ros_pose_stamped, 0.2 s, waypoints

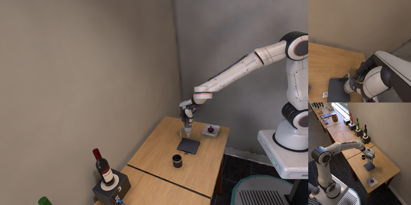R 610 -121 223, 0 -1 -100, 54 -84 0, 11, tips 21 47 177, 35 77 178, 8 81 178, -15 61 80, -31 59 73. Base. Camera 617 761 880, 18 -86 -48, -98 -12 -16
pose: {position: {x: 0.6096, y: -0.1210, z: 0.2229}, orientation: {x: 0.960, y: 0.280, z: -0.002, w: 0.002}}
gripper: {position: 0.0107}
thumb: {thumb_x: 0.0214, thumb_y: 0.0472, thumb_z: 0.1767}
index: {index_x: 0.0345, index_y: 0.0775, index_z: 0.1781}
middle: {middle_x: 0.0085, middle_y: 0.0810, middle_z: 0.1776}
ring: {ring_x: -0.0146, ring_y: 0.0608, ring_z: 0.0802}
little: {little_x: -0.0312, little_y: 0.0588, little_z: 0.0728}
base: {forward: 0.0000, left: 0.0000, turn_left: 0.000}

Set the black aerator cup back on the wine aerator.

pose: {position: {x: 0.6096, y: -0.1211, z: 0.2231}, orientation: {x: 0.960, y: 0.280, z: -0.002, w: 0.002}}
gripper: {position: 0.0378}
thumb: {thumb_x: 0.0214, thumb_y: 0.0332, thumb_z: 0.1767}
index: {index_x: 0.0335, index_y: 0.0945, index_z: 0.1780}
middle: {middle_x: 0.0085, middle_y: 0.0970, middle_z: 0.1776}
ring: {ring_x: -0.0146, ring_y: 0.0598, ring_z: 0.0862}
little: {little_x: -0.0302, little_y: 0.0558, little_z: 0.0798}
